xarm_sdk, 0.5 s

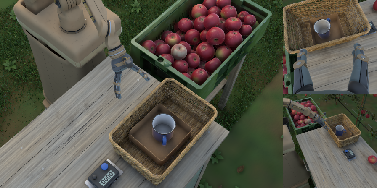R 508 -108 353, 65 -16 -74, -24 -97 0, 106, tips 0 -64 122, 10 63 123, -10 63 123. Camera 993 -623 1436, -35 40 -85, 75 66 1
arm.set_servo_cartesian([507.6, -108.0, 353.3, -179.8, -42.3, -13.7])
arm.set_gripper_position(850)
arm.move_thumb(0.0, -63.8, 122.0)
arm.move_index(9.7, 63.0, 123.3)
arm.move_middle(-9.7, 62.9, 123.1)

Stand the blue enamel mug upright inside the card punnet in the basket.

finish()
